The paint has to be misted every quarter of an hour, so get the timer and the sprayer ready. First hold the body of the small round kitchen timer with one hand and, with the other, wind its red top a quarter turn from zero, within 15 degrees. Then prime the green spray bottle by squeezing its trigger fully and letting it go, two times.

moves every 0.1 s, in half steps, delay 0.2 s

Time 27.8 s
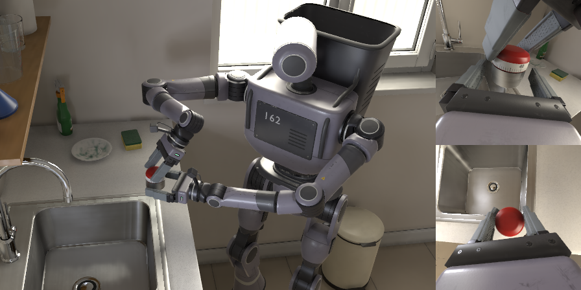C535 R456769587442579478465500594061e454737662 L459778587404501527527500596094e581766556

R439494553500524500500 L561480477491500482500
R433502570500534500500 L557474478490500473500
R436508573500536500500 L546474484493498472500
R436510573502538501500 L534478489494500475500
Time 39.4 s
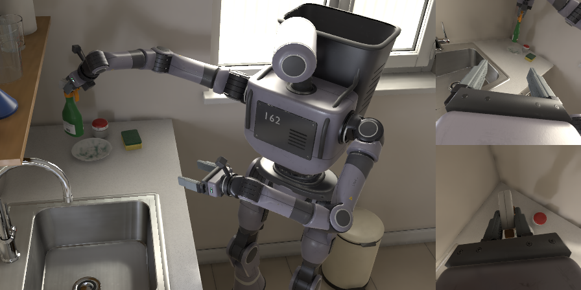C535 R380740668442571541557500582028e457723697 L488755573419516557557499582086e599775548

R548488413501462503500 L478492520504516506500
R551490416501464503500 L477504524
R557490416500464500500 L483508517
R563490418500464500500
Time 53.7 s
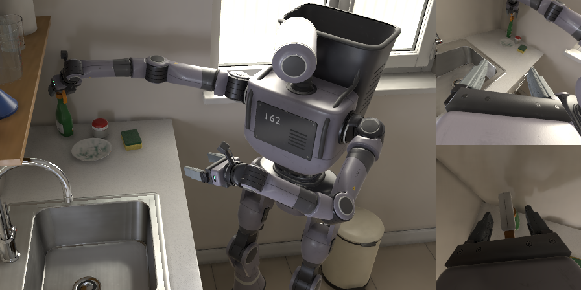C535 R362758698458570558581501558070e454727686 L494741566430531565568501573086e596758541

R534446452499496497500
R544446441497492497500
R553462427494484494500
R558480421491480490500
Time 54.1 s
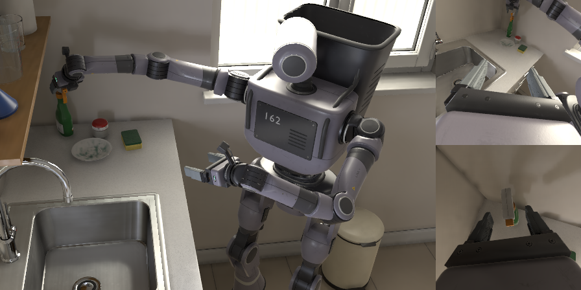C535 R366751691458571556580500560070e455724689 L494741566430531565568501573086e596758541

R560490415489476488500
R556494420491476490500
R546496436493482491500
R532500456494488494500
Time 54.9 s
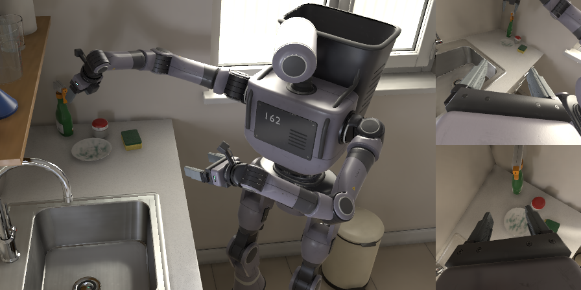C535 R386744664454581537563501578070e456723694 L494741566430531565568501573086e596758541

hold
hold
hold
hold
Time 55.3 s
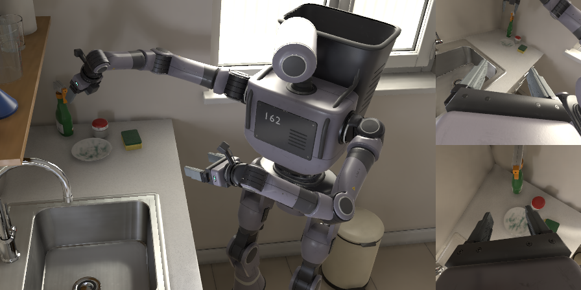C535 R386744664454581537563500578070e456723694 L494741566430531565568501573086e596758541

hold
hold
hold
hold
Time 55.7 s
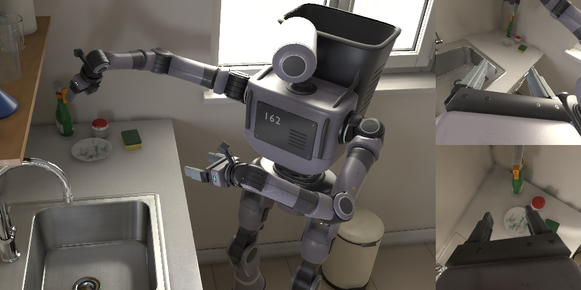C535 R386744664454581537563500578070e456723694 L494741566430531565568501573086e596758541

done
